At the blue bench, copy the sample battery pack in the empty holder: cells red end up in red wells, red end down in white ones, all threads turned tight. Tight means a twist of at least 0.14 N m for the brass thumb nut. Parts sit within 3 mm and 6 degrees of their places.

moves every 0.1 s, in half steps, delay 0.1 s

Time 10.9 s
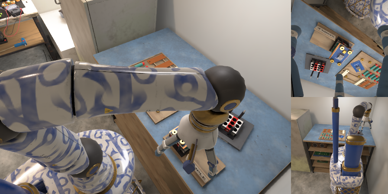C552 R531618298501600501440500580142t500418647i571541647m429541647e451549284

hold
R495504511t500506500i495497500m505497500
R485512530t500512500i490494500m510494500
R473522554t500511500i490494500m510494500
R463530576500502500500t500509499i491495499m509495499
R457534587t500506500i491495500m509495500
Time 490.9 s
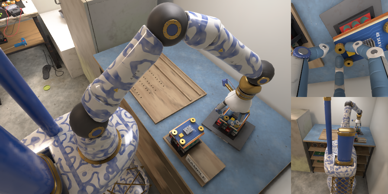C552 R587657347500600500600500493025t500480646i517510646m482510647e514559349

R499498501501388501500
R500500500501388501500
R501500499501388499500
R500500500501388499500
R500500500500388500500
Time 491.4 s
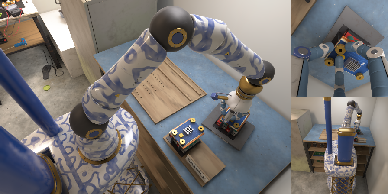C552 R587658347500600500563500578025t500480646i517510646m482510646e515557341

R500500500501388501500
R500500500501388501500
R500498500501388499500
R500500500501388499500t500502500i499499500m502499500e503498480
R500502500500388500500t500504500i497498500m504498500
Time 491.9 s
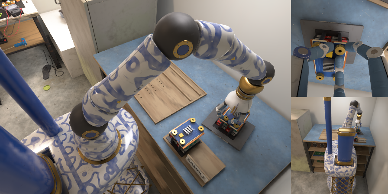C552 R587658347500600500453500588025t500480646i517510646m482510646e516556333

R499504501500396500500t500504500m504498500
R499502499500436500500t500504500i497498500m500501500
Rt500504500i497498500
Rt500499500i497498500m501501499
Ri496498500
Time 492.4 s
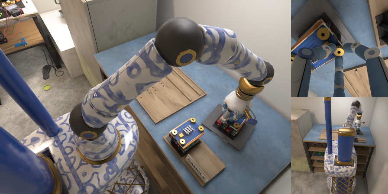C552 R587658346500600500407500537019t500485646i514508646m482509648e517556329

R500502503501508501500i496498500
R500500503500548500500t500501500i499500499m503499498
R500500503500590500500t500504499i495498497m507496497
R500502503500610500500t500505498i493497496m508495497
R501502501500614500500
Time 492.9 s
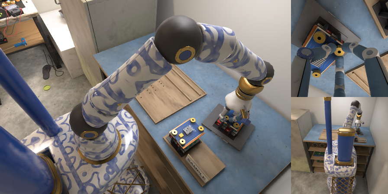C552 R587658346500600500418500558017t500484646i513506647m483510646e517556332

R501500501500614500500
R501502501500614500500i492499497m505496498
R503502500499614501500i492500497
R501502499499614501500
R501502499497614500500
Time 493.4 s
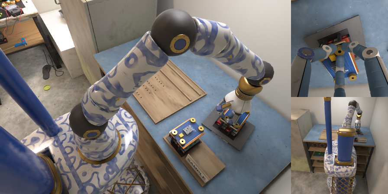C552 R587658347500600501520499598015t500485646i514505646m485510646e516556338

R503502497497614500500e495508537
R503502497499614499500
R503502497499614499500i491500497
R501502496499614501500
R501502496499614501500m504495498
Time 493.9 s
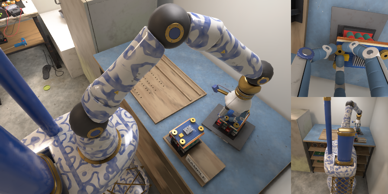C552 R587658347500600500595500530015t500486645i514505646m486510646e514558347

R503502494497614500500
R500502494497614500500
R500502494499616499500
R500502494499616499500e495516534
R498502493499614501500
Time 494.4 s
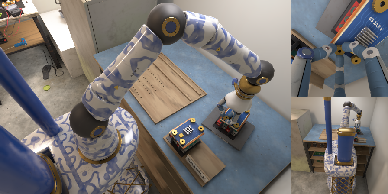C552 R587658347500600501573500431015t500485646i514505646m486509646e513561354

R497502494499614501500
R497502494499614501500
R497504494499614501500t501503499i493500498m503498499
R497504497497614500500t500501499i497500499m501500499e496526535
R497502497497598500500t500500499i501501501m500501500
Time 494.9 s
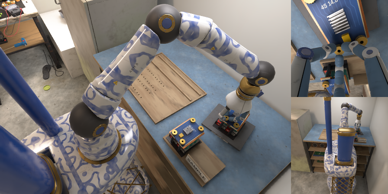C552 R587658347500600501486501401015t500485646i514504646m486508646e512566362

R497498497499522501500t500499500i502502500m499501500
R497496497500438500500t500499500m498501500
R499496499500396500500t500498500i502503500m497501500
R500496500500388500500m499501500
R500498500501388501500
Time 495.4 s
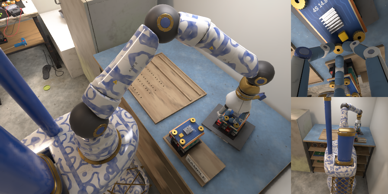C552 R587657347500600500480500402021t500481646i516506646m483509646e512565362

R501500499503388500500i502502500e502484475
R500500500501388499500t500499500i501503500m499500500
R500498500501388499500
R500500500501388501500
R500500500501388501500t500499501i500501500
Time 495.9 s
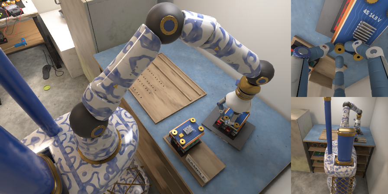C552 R587657347500600500569500427024t500480646i518509647m483510646e513561354

R500500500501388499500
R500498500501388499500
R500500500500388500500
R500500500501388501500
R500500500501388501500e505496477
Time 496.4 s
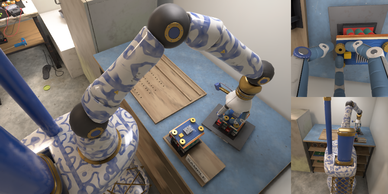C552 R587657347500600500597500525026t500479647i518510647m482510646e514558346

R501500499501388499500
R500500500501390499500
R500498500500390500500
R500498500500388500500
R500500500501388501500
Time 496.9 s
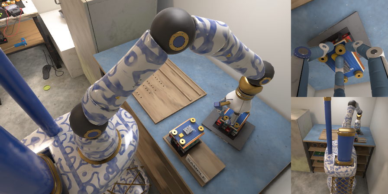C552 R587658346500600500515500599026t500479647i518510647m482510646e515556339

R500500500501386501500
R500500500500388500500t500503500i497499500m502499501
R500502500501388499500t500506500i495498500m504498501
R500504500501398499500m504498500
R500502500500438500500t500506500i495497500
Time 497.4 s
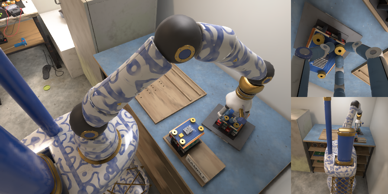C552 R587658347500600500421500561021t500482647i516509647m483509647e517556331

R500500503500478500500t500505500i495497500m502500499
Rt500499500i495497500
Rt500502499i498498499m506499498
R499504504501508501500t500505497i494496496m510496496
R500502503500548500500t500507497i493496495m511495495e496500518
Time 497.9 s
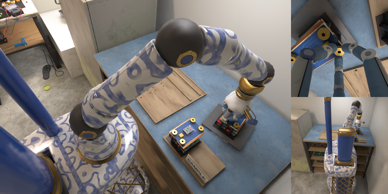C552 R587658346500600500407500536016t500486647i512507648m482508648e517556329

R500502503500590500500m510496496
R499502501500610500500i492498496m508495496
R499502501500614500500m507494497
R500502503499616501500
R501502501499616501500i490499496m506493496
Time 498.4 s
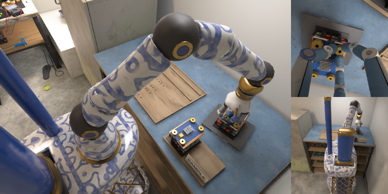C552 R587658346500600500457500590014t500487646i513505647m485509647e516556334

R501504501500614500500
R503504500499614499500
R503502500500616500500e496506535
R504502499500616500500i490500496m505492497
R503504497497616500500
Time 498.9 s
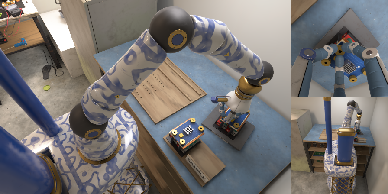C552 R586658347500600501558500581014t500487646i513506647m485509647e515557342

R503504497497614500500
R504504496497616500500
R503504494500614500500
R503504494499616499500
R501504493497616500500
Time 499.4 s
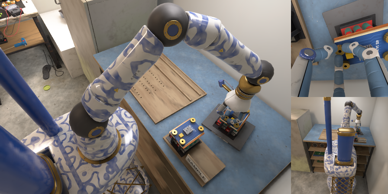C552 R587658347500600501599500489014t500487646i513506646m484507646e514559350

R501504493499614501500
R500504492499614501500e498520534
R498504493497616500500t501506497i489500496m504495498
R498504493497616500500
R498504493497614500500
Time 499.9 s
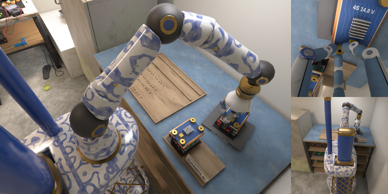C552 R587658347500600501538501408014t500486647i513506646m485506646e513563358

R497504494499614501500t501505498i493499498m503497499
R496504496499616501500t500503499i498500499m501500499
R496504496497600503500t500501500i502501500m500501500
R497500497499522501500t500500499i502502500m499501500
R497498497500436500500t500500499i502503500m498501500e497490492
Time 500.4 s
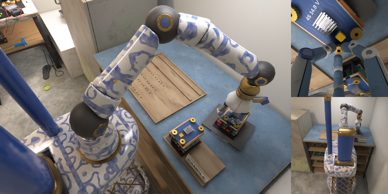C552 R587658347500600501442501419016t500484647i513504646m484506646e512568365

R497498497500398500500t500499499i502502500m498502500
R497498500500388500500t500497499i504503500m497503500
R500498500501388499500t500497499m499502500
R501498499501388499500i502503500m500502500
R500498500501388499500t500499500
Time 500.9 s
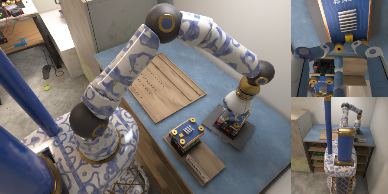C552 R587657346500600500522500402024t500480646i517508646m481509646e512564359

R500498500501388499500
R500500500501388501500
R500500500501388501500e505492477
R500500500500388500500
R500500500501388499500
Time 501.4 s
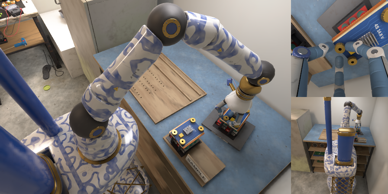C552 R587657346500600500596500472026t500479646i518510646m482510647e513560351

R500500500503388500500
R500500500501388501500
R500498500500388500500
R500500500501388499500
R500500500501388499500
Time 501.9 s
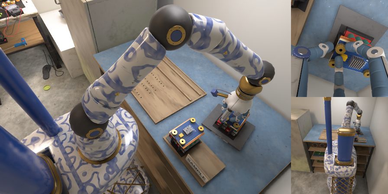C552 R587657346500600500571500570026t500479646i518510646m482509646e514557343

R500500500500388500500
R500500500500388500500
R500500500501388501500
R500500500501388501500e505500480
R500500500500388500500t500502500i498499500m502499500
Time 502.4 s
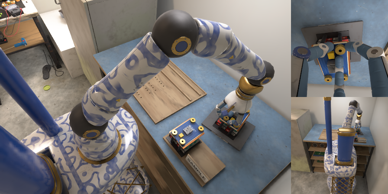C552 R587658346500600500473500596026t500479646i518510646m482510646e516556335

R500502500501390499500t500505500i497498500m504498500
R500502500501396499500i497498500
R500502500500436500500t500505500i496498500m502499500
R500502503500478500500t500504500i496498500m501501499
Rt500504500i496498500
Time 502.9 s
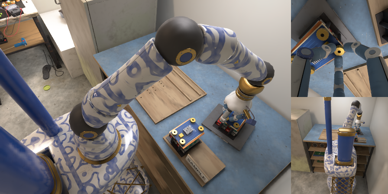C552 R587658346500600500408500538019t500484646i515508646m482508647e517556330

Rt500499500i499500500m503500499
R500502500500508500500t500502498i495497497m507496497
R499502501500548500500t500504498i494496496m509495497
R500502500500592500500m507495497
R500502500500610500500i494498497
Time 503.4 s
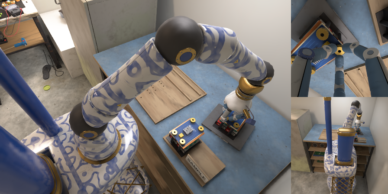C552 R587658347500600500413500549015t500486646i513506646m485509646e517556331

R500504500499614501500t500504498i494499498m504495498
R500504500499616501500
R500504500500616500500
R501504499500616500500i495498498m506497497
R501504499499616501500
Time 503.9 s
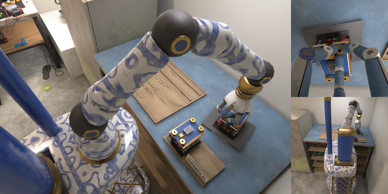C552 R587658347500600500498500600012t500488645i512506645m486508646e516556337

R501506499499616501500e495510537
R500506497499614501500
R500506497497614500500
R500506497497616500500
R500506497497616500500
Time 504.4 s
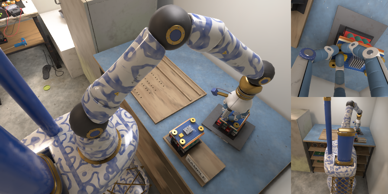C552 R587657347500600501581500559009t500490644i512505645m489507644e514558345

R500506497499616501500
R500506497500616500500
R500506497497614500500
R500506497497616500500
R500506497499616501500e498520537
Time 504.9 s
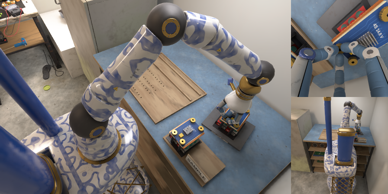C552 R587657347500600501591500458009t500490644i513504645m489507644e513560353

R500506494499616501500
R500506497497616500500
R499506496497614500500
R499508496497614503500t500501500m503499499
R500508497497616503500t500499501i497502500m501500500
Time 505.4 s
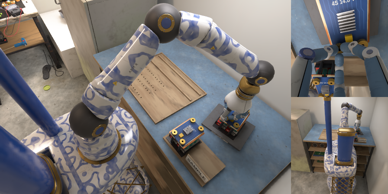C552 R587657347500600501508501400009t500489644i513503645m489506644e512565361

R500506497497600500500t500494502i502505501m496503502
R500504497497522500500t500491502i505507502m493504502e499510513
R500500497500438500500t500490502i507507502m493504502
R500500500500398500500t500490503i504503501
R501500501500388500500t500492502
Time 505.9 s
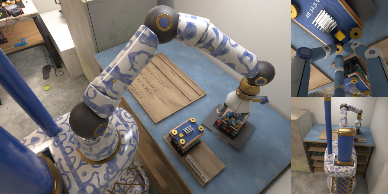C552 R587657346500600501460501408020t500483645i516509646m484509646e512567364

R500498500501388499500t500499500
R500498500501388499500t500502500
R500498503500388500500e502486477
R501500501500388500500
R501500499503388500500
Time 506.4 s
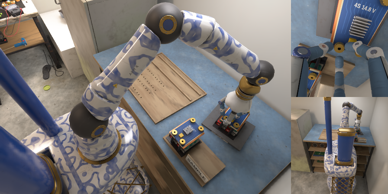C552 R587657347500600500561500420026t500479647i517510646m482510647e512562356

R501498499503386500500
R500500500500388500500
R499500501500388500500
R500500500501388501500e504494476
R500500500501388501500
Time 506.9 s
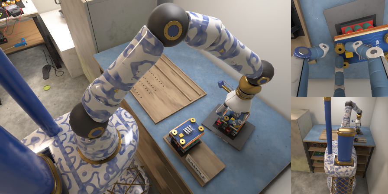C552 R587658347500600500600500504025t500479647i517510646m482510647e514558348

R500500500501388499500
R500498500501388499500
R500500500501388501500m501503500
R500500500501388501500m500501500
R500500500500388500500
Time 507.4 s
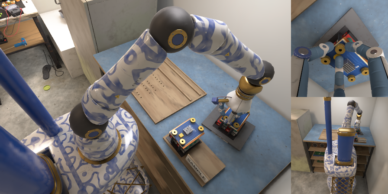C552 R587658347500600500545500589025t500479647i517510646m482510647e515557340

R500500500501388499500
R500500500501390499500
R500500500500388500500t500504499i498499500m502499500e505500480
R500502500500388500500t500506499i496498500m504498500
R500504500500398500500t500505500
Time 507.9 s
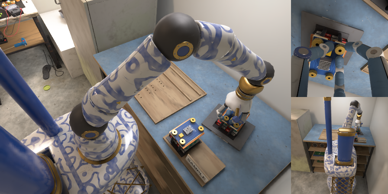C552 R587658346500600500444500583025t500479647i517510646m482510646e516556333

R499502499500436500500t500504500i496498500m504498500
Rt500504501i496498500m501500500
Rt500499500i496497500
Rt500501500i499500500m503500499
R500504500501508501500t500503498i495497497m507497497
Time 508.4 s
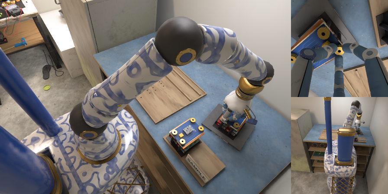C552 R587658346500600500407500536016t500486647i513507647m483508647e517556330

R501504501501550501500t500506498i493496496m510495496
R499502501500594500500m509495496
R499502501497614500500t500505498m507494497
R500504500499620501500m506496497
R501506499500620500500t500503499i493498497m506496497
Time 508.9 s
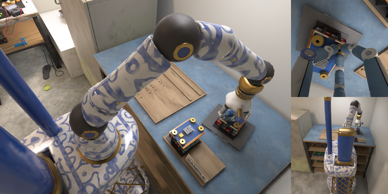C552 R587657347500600500441500580008t500490645i511504645m488507645e516556333

R501506499500620500500t500504498i492497496m507496496e495504537
R501506499499622501500i491497496m508495496
R501506499499620501500
R501506499499618501500
R501506499497620500500
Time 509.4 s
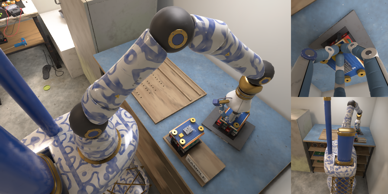C552 R587657347500600501535499593008t500491645i511504646m488508645e515557342

R500508497497620500500
R500506497499612501500
R500502497499572501500t500500499i494500497m502495498
R500500497t500496501i497505499m499497500
Rt500488502i505511501m491501501
